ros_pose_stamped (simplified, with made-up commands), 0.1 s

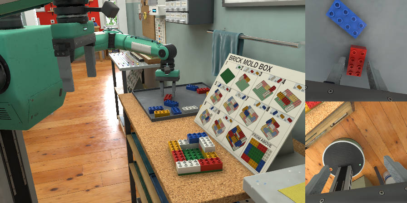R 382 -239 307, 0 0 -100, 0 -100 0, 110. L 479 478 35, -1 -1 -100, -100 7 1, 44. Base. Camera 649 -786 451, -18 92 -33, 98 18 -5
right_pose: {position: {x: 0.3817, y: -0.2394, z: 0.3066}, orientation: {x: -1.000, y: 0.000, z: 0.001, w: 0.000}}
right_gripper: {position: 0.1100}
left_pose: {position: {x: 0.4791, y: 0.4783, z: 0.0354}, orientation: {x: 0.683, y: -0.730, z: -0.001, w: 0.006}}
left_gripper: {position: 0.0444}
base: {forward: 0.0000, left: 0.0000, turn_left: 0.000}

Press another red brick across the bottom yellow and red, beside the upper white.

right_pose: {position: {x: 0.3815, y: -0.2393, z: 0.3067}, orientation: {x: -1.000, y: 0.000, z: 0.001, w: 0.000}}
left_pose: {position: {x: 0.4790, y: 0.4784, z: 0.0263}, orientation: {x: 0.683, y: -0.731, z: -0.001, w: 0.006}}
